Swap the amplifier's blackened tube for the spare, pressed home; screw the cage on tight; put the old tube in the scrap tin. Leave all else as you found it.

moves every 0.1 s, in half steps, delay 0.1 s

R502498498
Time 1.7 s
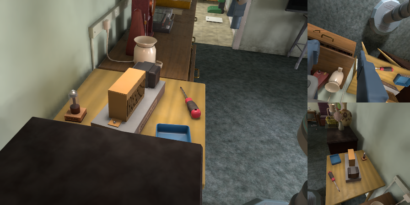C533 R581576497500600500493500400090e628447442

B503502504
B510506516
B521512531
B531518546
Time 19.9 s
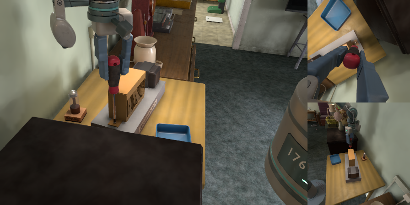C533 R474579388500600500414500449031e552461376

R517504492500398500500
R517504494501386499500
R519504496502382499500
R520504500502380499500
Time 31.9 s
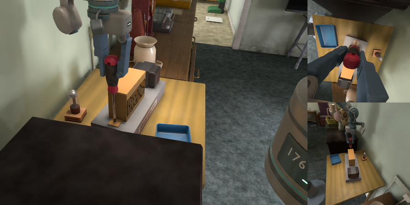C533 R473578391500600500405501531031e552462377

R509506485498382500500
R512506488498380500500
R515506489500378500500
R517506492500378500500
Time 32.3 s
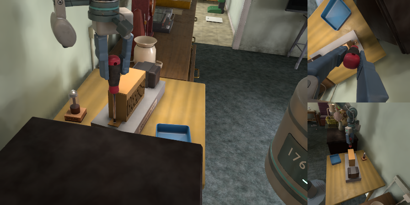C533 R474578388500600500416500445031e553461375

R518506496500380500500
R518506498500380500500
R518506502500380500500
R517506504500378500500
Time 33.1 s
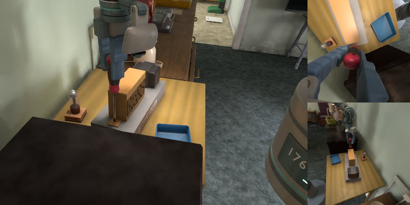C533 R480578388501600499569499428031e556458376

R506506516501380502500
R501506515503378501500
R498506512502378502500
R495506514500380502500
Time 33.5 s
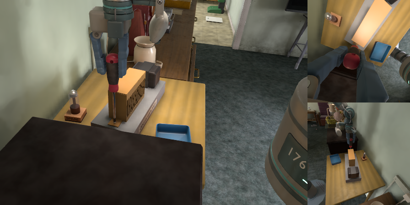C533 R481578392501600499600499508031e556457377

R493504510499382502500
R491504509501390503500
R493498505500420503500
R498492501501458502500
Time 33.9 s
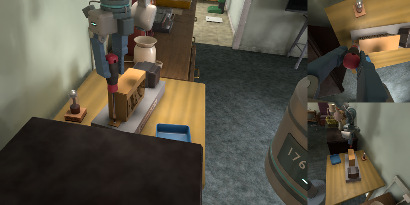C533 R479578394501600500568500574031e555459378

R502486499501498502500
R507482496502532504500
R512486493501570502500
R513492491500600500500
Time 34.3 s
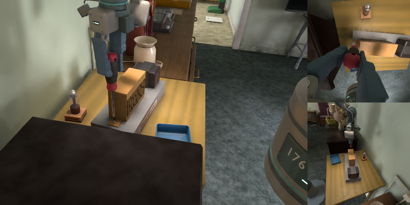C533 R479577394500600500554500584031e556458378

R512496489500614500500
R510498487500618500500
R507496484500618500500
R504496482500618500500
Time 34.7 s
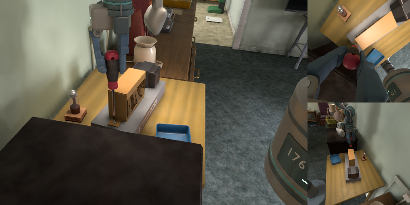C533 R481576393500600500595500531031e558456377

R500496482500618500500
R498496484500620500500
R494496487500620500500
R491496489501620502500
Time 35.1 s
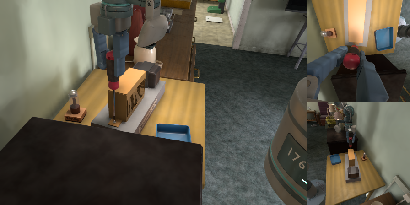C533 R481576389500600500579500438031e557456375

R489496491502620501500
R489496495500618500500
R488498497500618500500
R488498500502620502500
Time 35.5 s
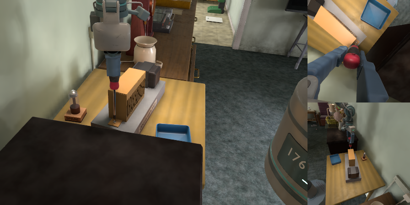C533 R478576387500600500503500400031e556457375

R488496502502620502500
R490496507501620502500
R491496511501620502500
R494496513502620501500
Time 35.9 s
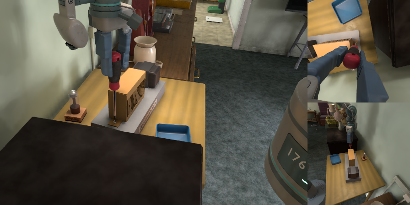C533 R475576388500600500425500434031e554459375

R498496512502618501500
R501496513502614501500
R503496512502596500500
R503496510500570500500
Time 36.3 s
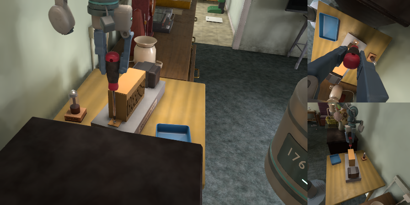C533 R474576390500600500400500504031e553460376

R503496503500538500500
hold
hold
hold
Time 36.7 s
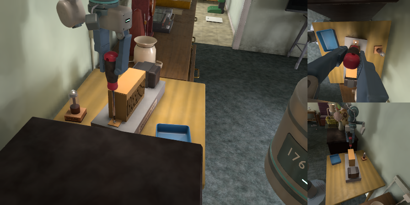C533 R473576392500600500411500546031e553460377

R504496500500500500500
hold
R504498498
R504500498
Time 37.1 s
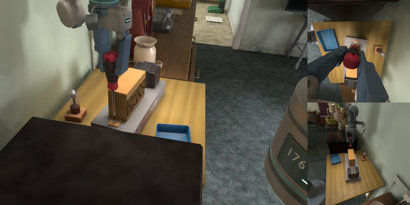C533 R474576392500600500411500546031e553460377

R505506497
R505510497
R504510495500484500500
R503508492500454500500
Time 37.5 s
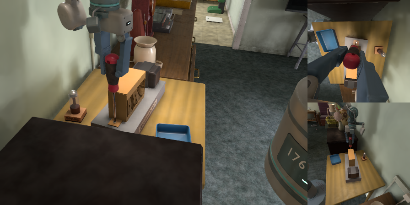C533 R474577392500600500411500546031e553461377

R504504489499424498500
R506506485499398498500
R508506486498384498500
R512506486498380498500
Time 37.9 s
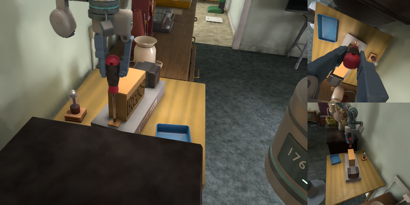C533 R474578390500600500400500508031e553461376

R515504489498380500500
R516504490500380500500
R519506492501378498500
R519506495500378497500
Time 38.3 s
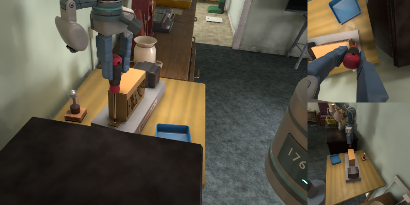C533 R476578387499600500438499421031e554459375

R520506499501380497500
R519504504500380498500
R518504506500378500500
R516504510500378500500
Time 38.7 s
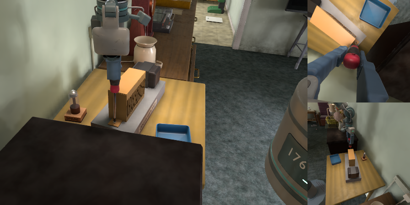C533 R479578387500600499521499402031e556458375

R513504510503380499500
R510504513501380498500
R507504515500380500500
R506504515500380500500
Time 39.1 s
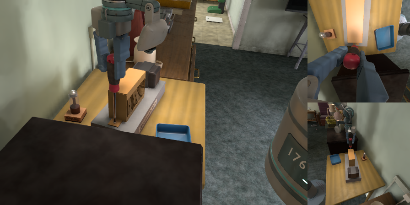C533 R481578389500600500589500454031e557457376

R502504514501380502500
R499504512502378502500
R494504511500380500500
R492504510500382500500
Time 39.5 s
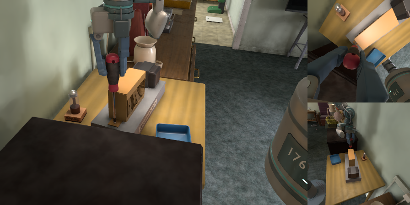C533 R481578392500600499596500528031e556457377

R493502507500402500500
R497496503500438503500
R503490501501478502500
R506484499500514500500
